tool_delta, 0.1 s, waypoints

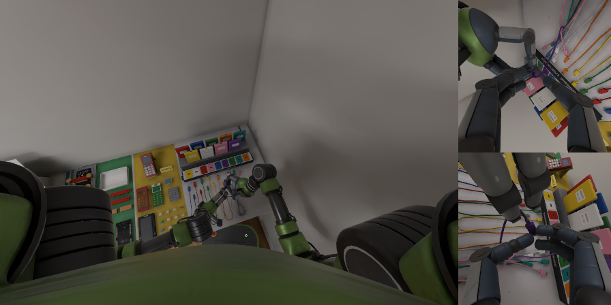R -12 811 245, -74 62 26, -16 -53 83, 1, tips 0 -10 128, 12 11 132, -12 7 129. L -39 782 199, 45 50 74, -60 78 -17, 26, tips 0 22 146, 12 -21 147, -12 -21 147. Base. Head 3 62. Camera 953, 0 88 47, 100 0 0

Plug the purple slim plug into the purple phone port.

R500500500499500499499t500502499i500496498m500500500 L493501531518496484499t500501499i500500499m500500500 B500500500 E500500
